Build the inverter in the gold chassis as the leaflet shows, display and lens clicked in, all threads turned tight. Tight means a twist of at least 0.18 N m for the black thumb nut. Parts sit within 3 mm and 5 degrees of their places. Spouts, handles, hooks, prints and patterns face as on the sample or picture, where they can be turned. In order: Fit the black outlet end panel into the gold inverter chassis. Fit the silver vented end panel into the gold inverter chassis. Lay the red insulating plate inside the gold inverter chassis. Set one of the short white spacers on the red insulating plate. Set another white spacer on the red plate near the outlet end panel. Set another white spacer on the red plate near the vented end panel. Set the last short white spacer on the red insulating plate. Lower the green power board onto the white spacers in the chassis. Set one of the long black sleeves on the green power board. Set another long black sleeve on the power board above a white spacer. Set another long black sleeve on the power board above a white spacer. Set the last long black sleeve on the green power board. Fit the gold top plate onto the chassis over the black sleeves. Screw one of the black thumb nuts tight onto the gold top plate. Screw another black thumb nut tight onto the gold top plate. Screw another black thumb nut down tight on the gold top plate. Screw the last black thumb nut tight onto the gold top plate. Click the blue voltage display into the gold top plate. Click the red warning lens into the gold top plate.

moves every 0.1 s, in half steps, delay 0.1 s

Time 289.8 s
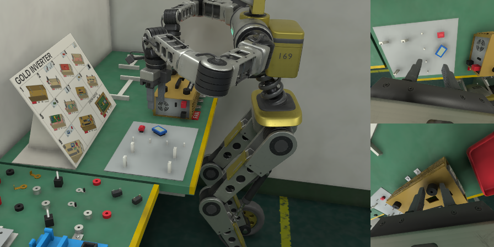C528 R493649647504597476542520588037e518600727 L483639552500600500546500589050e523590492

R500500500511430516500
R500502500509430516500e484488489
R500502502508430514500
R500500502508430514500
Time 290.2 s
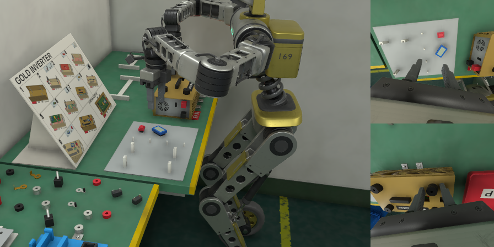C528 R494650647503599485489515598037e514598724 L483639552500600500546500589050e523590492

R500500500508430512500
R500500500510430510500
R500500500510430508500
R500500500510430506500
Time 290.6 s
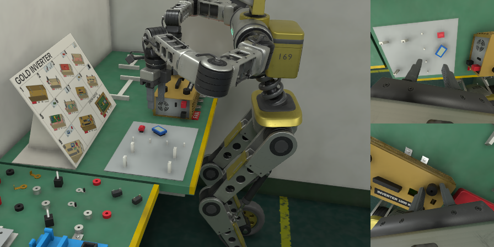C528 R494650647501600493440506580037e511598721 L483639552500600500546500589050e523590492

R500500500510436504500
R500500500508448504500
R500500500506466502462
R500500500502484500500
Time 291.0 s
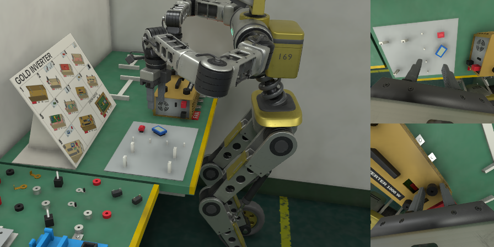C528 R494650648500600500414500551026e508598718 L483639552500600500546500589050e523590492

hold
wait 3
R500502500500502500500
R500504500500510500500
R500504500500546500500e500496500
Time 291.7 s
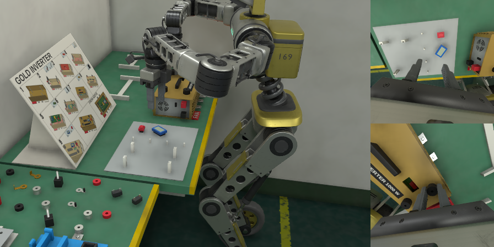C528 R494650648500600500414500550025e508598718 L484639552500600500546500589050e523590492

R500504500500586500500
R500504500500606500500
R500504500500610500500
R500504500500610500500
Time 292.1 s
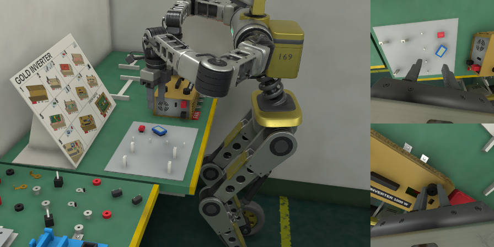C528 R494650648500600500469500595025e508597718 L484639552500600500546500589050e523590492

R500504500500610500500e500500498
R500504500500610500500
R500504500500608500500
R500504500500608500500e500502500
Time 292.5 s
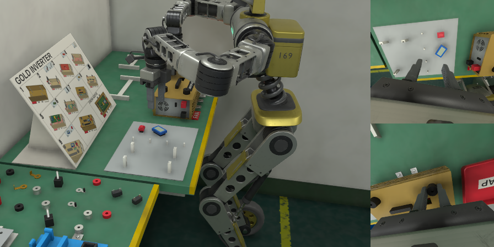C528 R494650647500600500539500592025e508598718 L484639552500600500546500589050e523589492

R500504500500610500500
R500504500500610500500
R500504500500608500500e500498502
R500504500500608500500
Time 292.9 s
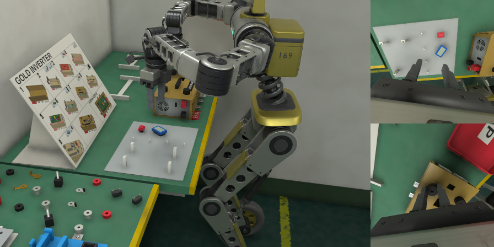C528 R493650647500600500594500535025e508597718 L484639552500600500546500589050e523589492

R500504500500608500500
R500504500500608500500
R500504500500610498500
R500504500500610500500
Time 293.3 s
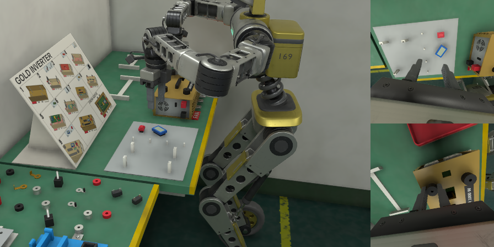C528 R493650647500600500585500447025e508598718 L483639552500600500546500589050e523590492

R500504500500608500500e500498500
R500504500500608498500
R500504500500610500500
R500504500500610500500
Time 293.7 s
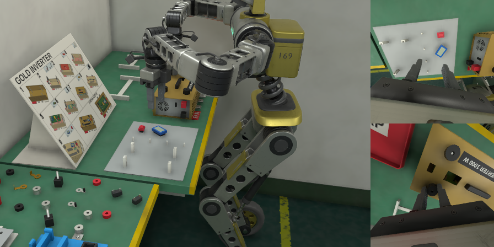C528 R493650648500600500530500405025e508598718 L484639552500600500546500589050e523589492

R500504500500608500500
R500504500500608500500e500496502
R500504500498608500500 Le500500500
R500504500500608500500
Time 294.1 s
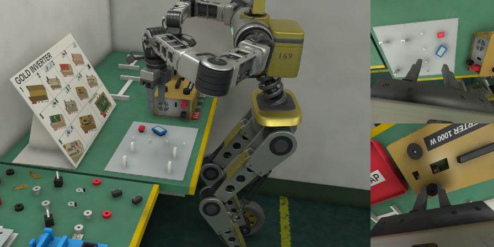C528 R493650648500600500451500413025e508598718 L484639552500600500546500589050e523590492

R500502500500608500500
R500502500498610500500
R500502500500602500513
R500502500500564500500
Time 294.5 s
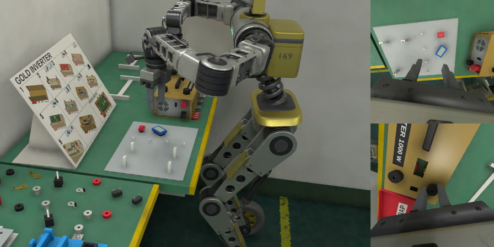C528 R493650648500600500403500475026e508599718 L483639552500600500546500589050e523589492

hold
R500500500
R500500500498492500500
R500500500500454500500
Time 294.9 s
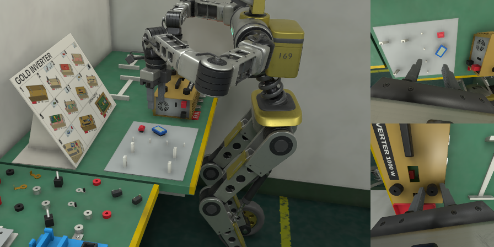C528 R493650648500600500400500493038e508599718 L483639552500600500546500589050e523589492

R500500500500412500500
R500500500500392500500
R500500500500388500500e500492502
R500500500500388500500
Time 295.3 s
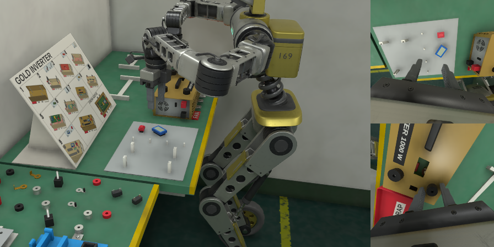C528 R493650648500600500424500435038e508599718 L483639552500600500546500589050e523589492

R500500500500388500500
R500500500500388500500
R500500500500390500500
R500500500500390500500
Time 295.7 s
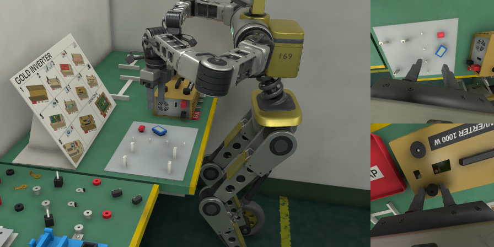C528 R493650648500600500498500400038e508599718 L483639552500600500546500589050e523589492

R500500500500388500500e500492502
R500500500500388500500
R500500500500388500500
R500500500500388500500
